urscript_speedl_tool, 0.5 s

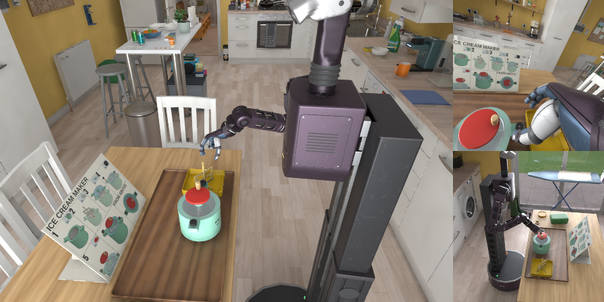R -80 650 938, -22 90 -37, -82 2 57, 50, tips 13 7 105, 20 70 106, 5 71 105, -8 34 56, -18 33 50. Base. Camera 956, -1 56 83, 100 2 0

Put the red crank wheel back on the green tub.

halt
